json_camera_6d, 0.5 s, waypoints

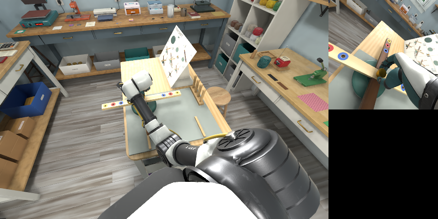R -130 -81 777, -1 63 78, -19 -77 61, 24, tips 15 28 124, 24 66 126, 6 67 125, -10 41 57, -22 41 52. Base. Head -37 52. Camera 668, 0 -62 -79
{"arm": {"position": [-0.130, -0.081, 0.777], "rotation": [-0.981, 0.143, -0.133, -0.195, -0.767, 0.611], "gripper": 0.024, "thumb": [0.015, 0.028, 0.124], "index": [0.024, 0.066, 0.126], "middle": [0.006, 0.067, 0.125], "ring": [-0.010, 0.041, 0.057], "little": [-0.022, 0.041, 0.052]}, "base": [0.000, 0.000, 0.000], "head": [-0.649, 0.900]}

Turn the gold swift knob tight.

{"arm": {"position": [-0.130, -0.081, 0.777], "rotation": [-0.563, -0.649, 0.512, 0.827, -0.440, 0.352], "gripper": 0.009, "thumb": [0.018, 0.047, 0.118], "index": [0.023, 0.055, 0.122], "middle": [0.006, 0.057, 0.122], "ring": [-0.010, 0.043, 0.056], "little": [-0.021, 0.041, 0.051]}, "base": [0.000, 0.000, 0.000], "head": [-0.648, 0.900]}
